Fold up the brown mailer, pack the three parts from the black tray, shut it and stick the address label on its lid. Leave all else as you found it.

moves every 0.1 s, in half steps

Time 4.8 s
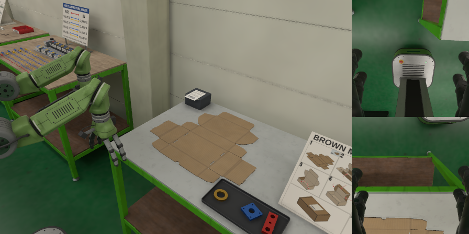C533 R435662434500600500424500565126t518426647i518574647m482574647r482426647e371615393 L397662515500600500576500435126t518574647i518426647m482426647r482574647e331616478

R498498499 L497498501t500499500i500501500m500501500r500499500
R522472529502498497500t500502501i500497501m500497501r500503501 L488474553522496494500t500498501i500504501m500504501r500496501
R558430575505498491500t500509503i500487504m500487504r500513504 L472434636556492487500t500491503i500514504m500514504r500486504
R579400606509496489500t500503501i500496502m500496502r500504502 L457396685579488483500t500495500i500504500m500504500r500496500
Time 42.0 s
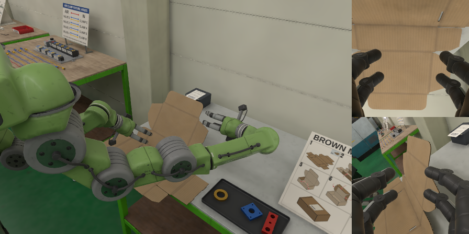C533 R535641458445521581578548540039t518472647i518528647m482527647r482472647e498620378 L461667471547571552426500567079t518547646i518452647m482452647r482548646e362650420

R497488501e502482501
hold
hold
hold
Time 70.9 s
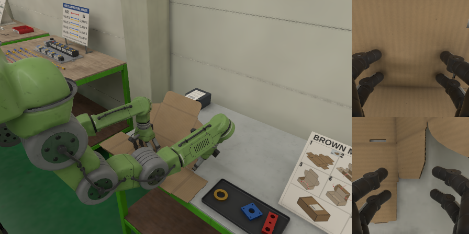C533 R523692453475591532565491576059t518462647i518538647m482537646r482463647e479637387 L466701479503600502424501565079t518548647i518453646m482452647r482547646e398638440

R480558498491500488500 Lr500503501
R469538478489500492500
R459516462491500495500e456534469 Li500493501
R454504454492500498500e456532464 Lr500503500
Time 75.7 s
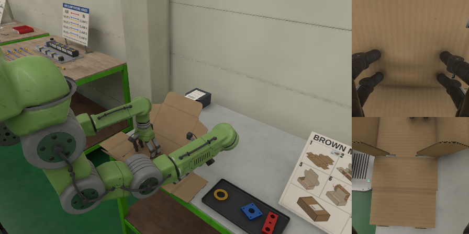C533 R510686439449579534558503581126t518399627i518602629m482602629r482398629e475637378 L466701479503600502424501565079t518547647i518452646m482452647r482549647e398637440

R509580516514486524500
R492568532513490521500e538510523
R475554541509494516500 Li500492502r500499500
R462538548507496513500
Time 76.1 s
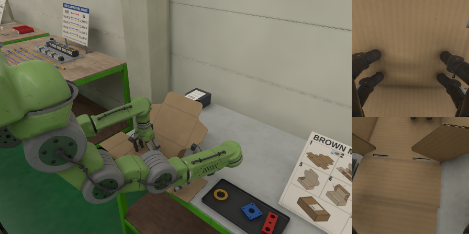C533 R508698444436568535551504586126t518399627i518602629m482602629r482398629e485638384 L466701479503600502424501565079t518548647i518452646m482452647r482549647e398639440

R458518548507496508500
R457510533506498506500 Lr500498500
R463506509511500504500 Lt500501500
R466510488515500506500 Li500492501
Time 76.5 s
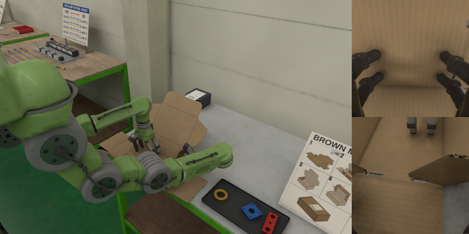C533 R498700450431561539549500587126t518399627i518603628m482602629r482398629e481640385 L466701479503600502424501565079t518547647i518452647m482452647r482549647e398638440

R469512478517500507500 Lr500498500
R470512479518502508500
R471510491518510510500
R470510504518518512500 Lr500497500
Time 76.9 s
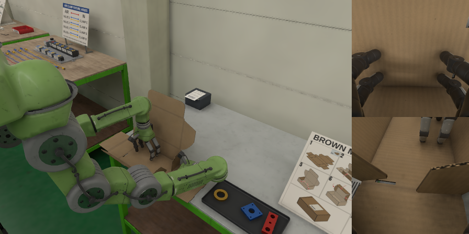C533 R492702447430553548553493585126t518399627i518603628m482602629r482398629e474647378 L466701479503600502424501565079t518547646i518452647m482452647r482549646e398639440

R472510514518522512500
R476508519515520510500m500499500r500501500 Lt500502501
R487502516507512508500t500505504i500493506m500494505r500507506
R497498510499504506500i500492506m500494505r500508507 Lr500498501
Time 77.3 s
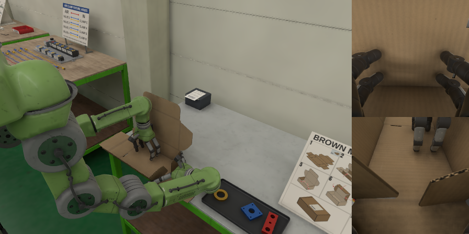C533 R488702449435542563565490575126t518401628i518603628m482599631r482400630e467652373 L466701479503600502424501565079t519548647i518453647m482452647r482546646e398639440

R503494511494500506500t500505504i500491507m500494505r500506505 Lr500500501
R505494512493498505500i500492506 Lt499501501i500492500r500501500
R506492510493498505500t501504502i500493505m500496502
R504492509493498505500r500504502 Lr500502500
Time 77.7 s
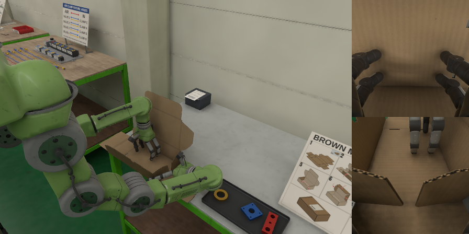C533 R489700450433542561566496575126t518404631i518597633m482593635r482405634e469650374 L466701479503600502424501565079t518548647i518453646m482452647r482546647e398638440

R504492509493498505500t501503502m500497501r500504502 Li500491501
R504494509494498503500t500502502m500498501r500504502
Rt500503502i500496502m500498501r500503501 Lr500502500
R503498506497500501500t500505504i500494503m500496502r500504502
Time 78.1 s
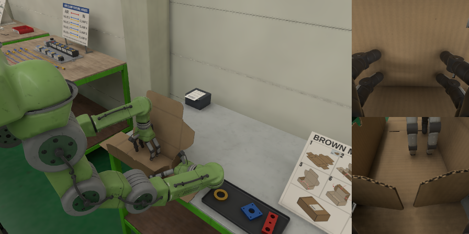C533 R490699451432542560565499576126t518406632i518595634m482591636r482409636e471649375 L466701479502600502424501565079t518548647i518452646m482452647r482547647e398638440

Rt500506505i500493504m500494503r500506503
Ri500495503r500507503 Lt500501500
Rt500504503i500495502m500495502r500509504
Rr500509504 Lr500499500
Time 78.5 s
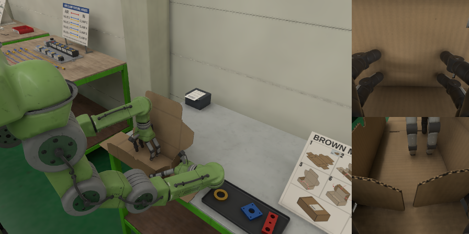C533 R490699450431542559565500576126t518410635i518590636m482584639r482412637e471649375 L466701479503600502424501565079t518548647i518452646m482452647r482548646e398638440

Ri500497502
hold
Ri500497502m500496502r500510505
Rt500502501i500496502m500494503r500512506
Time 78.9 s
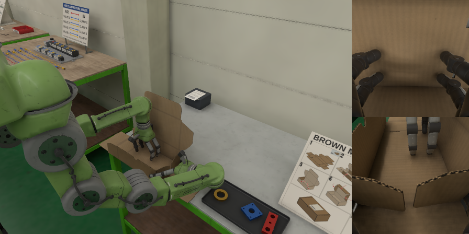C533 R490699450431542559565500576126t518411636i518590636m482583640r482413638e471649375 L466701479503600502424501565079t518548646i518452646m482452647r482548646e398639440

Ri500495503m500492504r500514507
Rt500503502i500495503m500491504r500516507
Rt500503502i500495503m500489505r500518508
Ri500494503m500487505r500520508 Lt500500501
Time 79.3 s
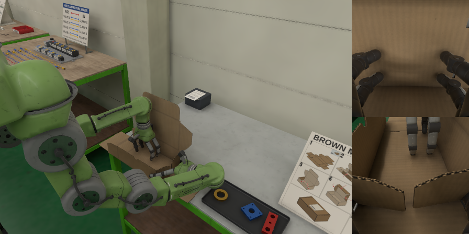C533 R490699450431542559565500576126t518412637i518588637m482582641r482414638e471649375 L466701479503600502424501565079t518548646i518452646m482452647r482548646e398639440

Rt500504502i500494503m500485506r500522509
Ri500494503m500483506r500524509
Rt500504502i500495502m500480506r500526509
Rt500505502i500494502m500478507r500528509
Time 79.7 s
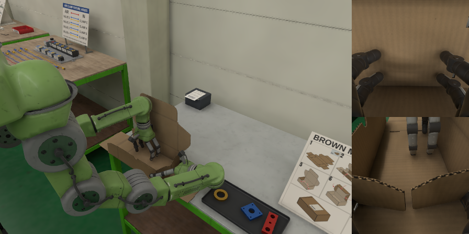C533 R490699450431542559565500576126t518413637i518584639m482581641r482414639e471649375 L466701479503600502424501565079t519547647i518452646m482452647r482548646e398638440

Ri500494503m500476508r500530510 L495522497
Rt500505503i500494503m500473508r500532510 L494504499i500495501m500501500r500498500
Rt500506503i500493503m500471508r500535511 L491476500502494501500t500494500i500505501m500507500r500493500
Ri500492503m500469508r500537511 L487444502503490499500t500489499i500510499m500512500r500488500
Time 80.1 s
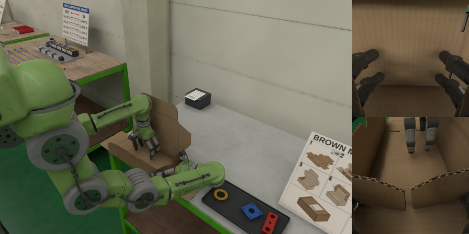C533 R491699452431542559565500576126t518414638i518582639m482581641r482415639e471649376 L465697480502600502422500563077t518544647i518451647m482455647r482544646e397638440

R493500496t500507504i500491504m500466509r500538511 L476432503502472501500i500510499m500512500r500488500
R489500491500502500500i500491504m500464509r500541511 L459442505499446502500t500490499i500510499m500512500r500488500
R489502491500504500500t500508504i500490505m500461509r500542511 L447450505497432501500t500489500i500512500m500511500r500489500
R489502491500506500500i500488505m500458509r500544510e482514488 L442454507497428501500t500494500i500512500m500505500r500495500
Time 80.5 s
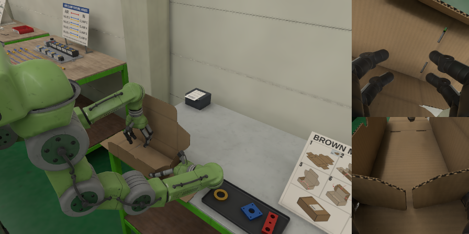C533 R489699450432542560566500575126t518415638i518583639m482582641r482416639e469650374 L458686481502600502406501534054t518533646i518463646m482468647r482532647e392632439

R492502493t500509503i500487505m500456509r500546510e487512491 L439460507496428503500t500496500i500510500m500505500r500496500
Rt500509504i500486506m500454509r500548510 L438466509495428502500t500498500i500505500r500498500e469488494
R498502499t500509504i500485506m500452509r500550510e502502501 L429478509497428501500t500493499i500509498m500510498r500490498e464510491
Rt500510504i500484506m500450508r500552510e502498501 L418488508497428501500t500500501i500501500m500501500r500499500e456522485
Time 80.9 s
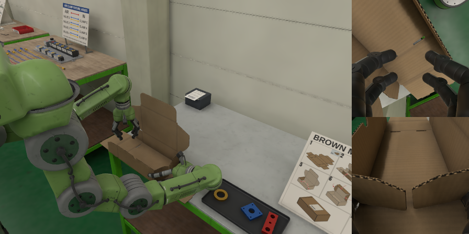C533 R489699450433542561568500574126t518416638i518582639m482581641r482416639e467652373 L442678483501600501403501475035t518526646i518474646m482475646r482524646e384630436

Rt500511504i500483506m500448508r500554509e504494502 L409496507497428501500t500500501e452522480
Ri500482506m500446507r500556509e504494502 L407504508499428502500t500502501i500498501e453520477
Rt500512505i500481507m500444508r500557509 L416506507499438502500e460512478
Ri500480507m500443507r500559509e502496501 L436504504499450502500e473514483
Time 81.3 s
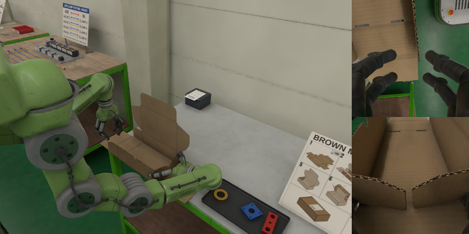C533 R489699450433542561568500574126t518416638i518582639m482581641r482416640e467651373 L426679485501600500423501436038t518527647i518473647m482473647r482527647e373635431

Rm500444508e502496501 L461502501499470502500e486512492
L484502500499488502500
L496502500
hold
hold
